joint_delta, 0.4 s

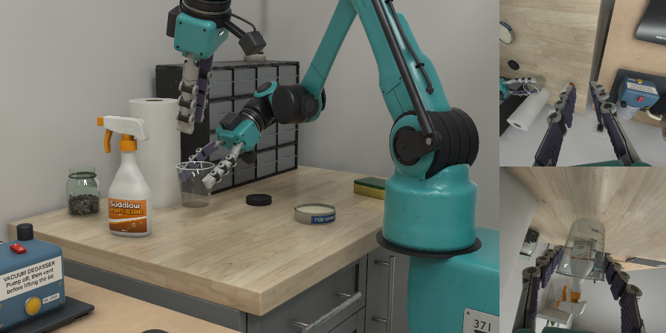R joints 113 33 145 55 99 -97, 46 -670 86, 81 -18 -57, 21 98 -1, 71. L joints -55 36 90 23 80 -18, 334 -438 259, -22 -36 -91, 91 26 -32, 27. Torso joints 166. Camera 1080 199 377, -80 -57 -20, -58 81 0

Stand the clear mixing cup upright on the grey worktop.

R505540541503507501496
